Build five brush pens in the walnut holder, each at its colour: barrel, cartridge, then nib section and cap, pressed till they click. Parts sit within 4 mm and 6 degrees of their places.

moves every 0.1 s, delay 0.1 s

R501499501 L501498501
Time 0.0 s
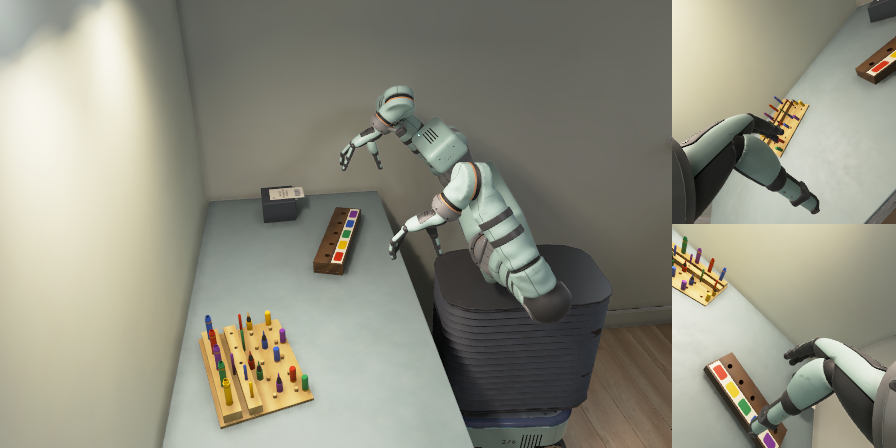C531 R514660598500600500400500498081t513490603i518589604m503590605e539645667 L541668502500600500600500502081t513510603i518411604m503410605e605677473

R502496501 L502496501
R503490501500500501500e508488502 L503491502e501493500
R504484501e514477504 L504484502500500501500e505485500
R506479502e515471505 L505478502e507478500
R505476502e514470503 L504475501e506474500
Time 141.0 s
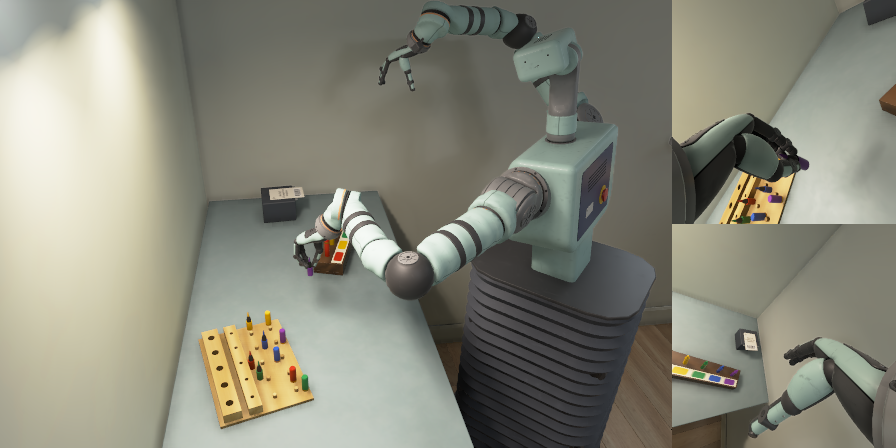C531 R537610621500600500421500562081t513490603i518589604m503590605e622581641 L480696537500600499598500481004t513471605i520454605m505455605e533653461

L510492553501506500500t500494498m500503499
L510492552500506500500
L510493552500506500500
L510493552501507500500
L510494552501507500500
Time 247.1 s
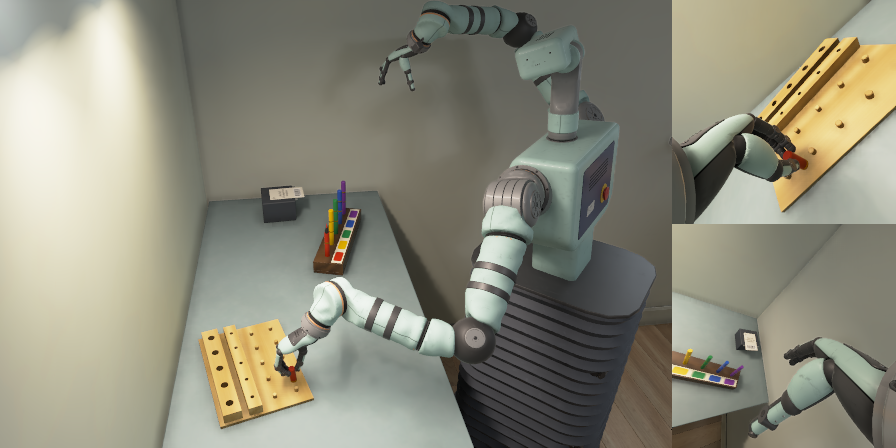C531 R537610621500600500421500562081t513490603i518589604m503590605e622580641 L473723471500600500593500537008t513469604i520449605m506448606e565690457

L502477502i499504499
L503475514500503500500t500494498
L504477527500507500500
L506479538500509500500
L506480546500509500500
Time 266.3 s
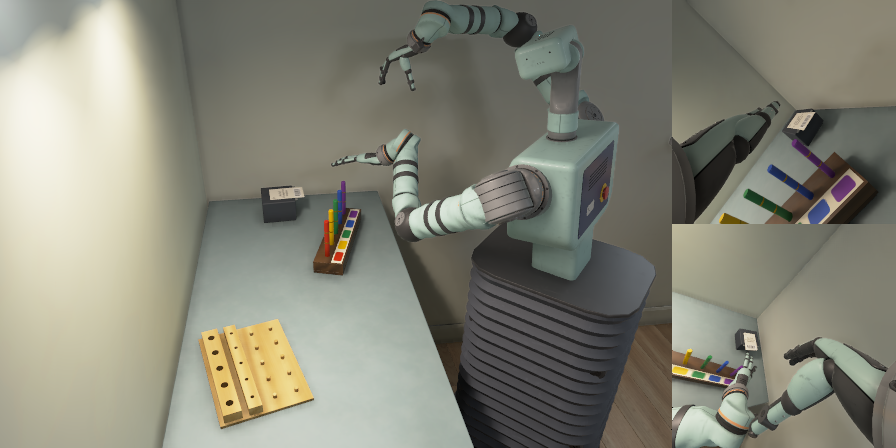C531 R538610621500600500421500562081t513490603i518589604m503590605e622580641 L515689639471595513591531474025t547413562i522380581m504371586e546684559

L546487476e523519499
L546490476e519515498
L544492477e519513499
L537494482e519510500
L526496487e516507501
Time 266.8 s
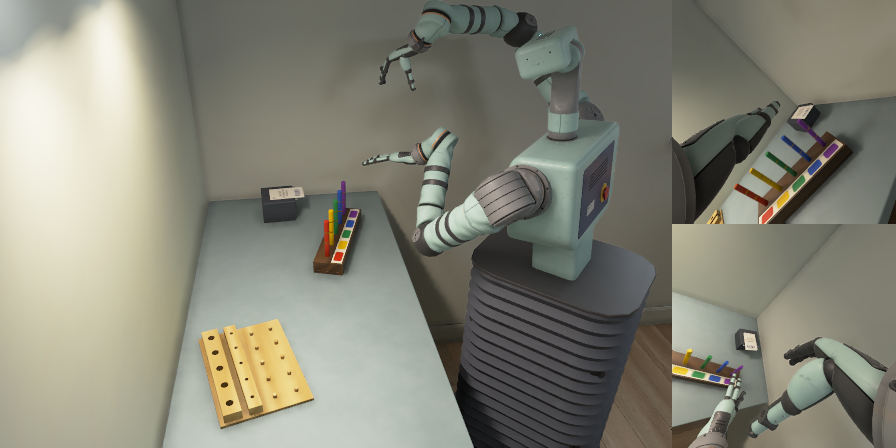C531 R538610621500600500421500562081t513490603i518589604m503590605e622580641 L538683626471595513591531474025t547413562i522380581m504371586e558694557

L514498493e509503501
L505499498e502501502
hold
hold
hold
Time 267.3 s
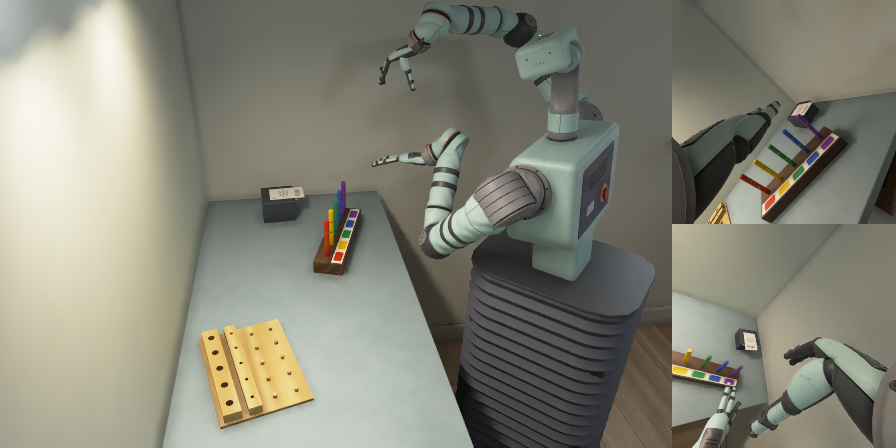C531 R538610622500600500421500562081t513490603i518589604m503590605e622580641 L543683624472595513592531474025t547413562i522380581m504371586e563697557

hold
L501499498
L501500498
hold
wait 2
Lt503502501i500501502
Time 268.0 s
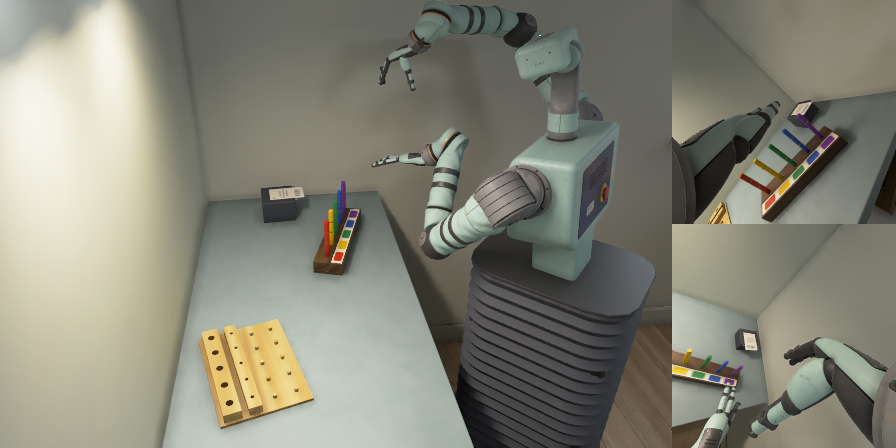C531 R538610621500600500421500562081t513490603i518589604m503590605e622580641 L543683624472595512592531474025t547413562i522380581m504371586e563697557

Lt516516510i499508509m500505505
Lt518540525i497519517m500514511
Lt499564537i496526519m500527516
Lt463576533i497519512m500533513
Lt451561518i498514507
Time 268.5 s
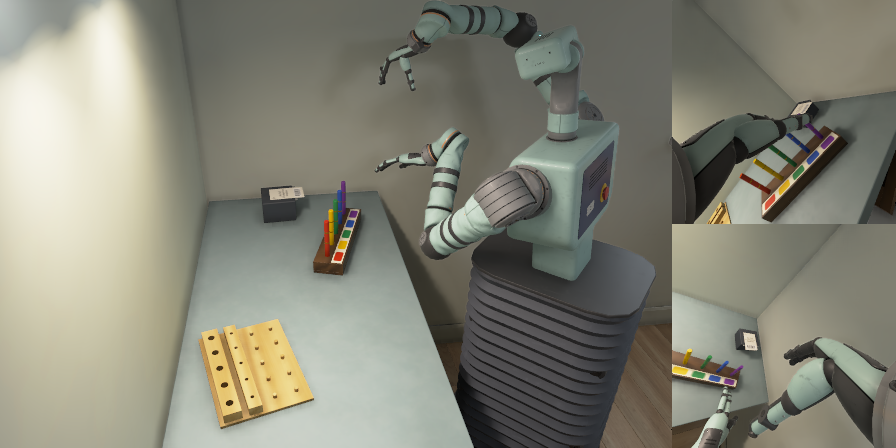C531 R538610621500600500421500562081t513490603i518589604m503590605e622580641 L543683624472595512592531474052t560460594i519401599m504392601e563697557

Lt465537504
Lt484518497
Lt492507498
hold
hold
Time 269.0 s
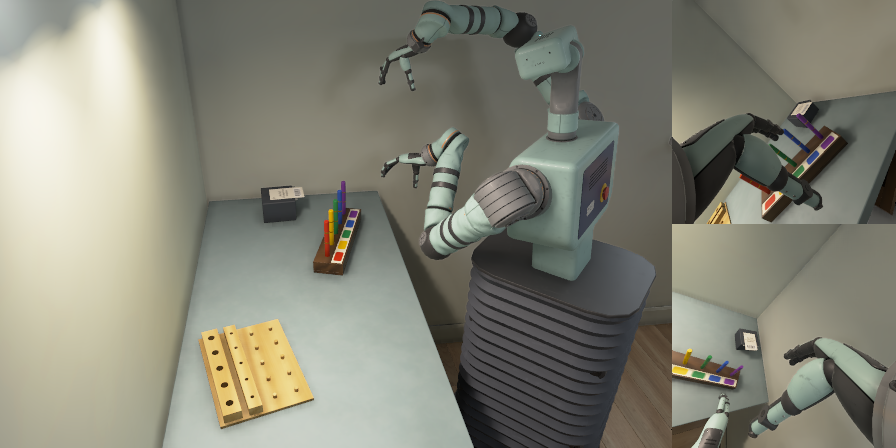C531 R538610621500600500421500562081t513490603i518589604m503590605e622580641 L543683624472595512592531474081t515510604i518410604m504410605e563697557

Lt498500500
hold
hold
hold
hold
